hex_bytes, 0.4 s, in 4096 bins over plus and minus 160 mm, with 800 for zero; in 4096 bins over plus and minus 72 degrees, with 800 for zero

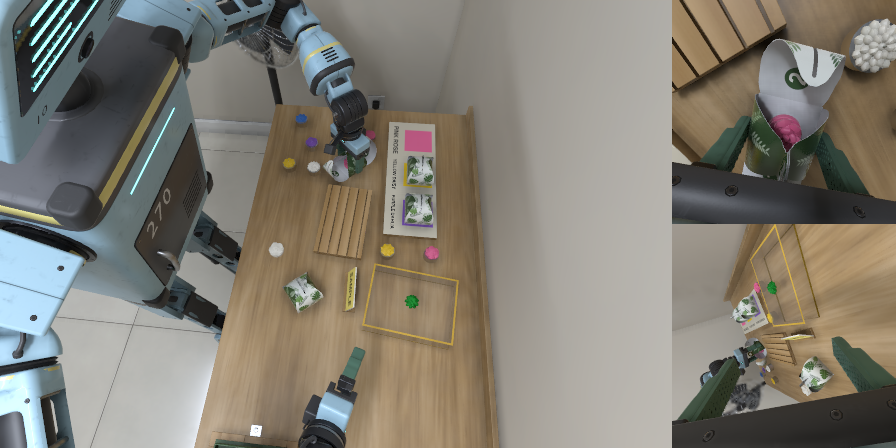R 5 748 86, 32 57 75, -22 82 -53, 100. L 13 914 694, 1 100 -1, -63 1 78, 70. Base. Camera 1735, -3 88 47, 100 3 0

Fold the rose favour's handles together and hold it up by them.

80080080080080080016D8097F96EF80080080063E800800800
